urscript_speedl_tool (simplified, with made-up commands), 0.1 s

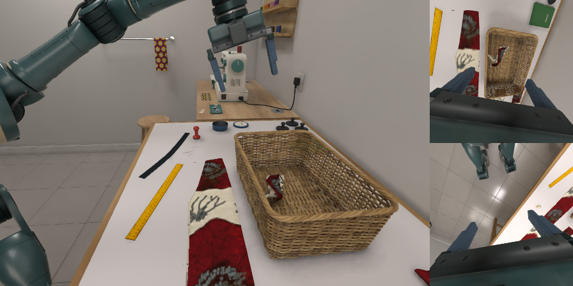R -412 21 104, 0 100 0, 66 0 75, 110. L 74 88 505, 31 95 2, 95 -31 1, 110. Camera 400, 0 45 89, 100 0 0

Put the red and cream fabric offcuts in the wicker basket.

halt
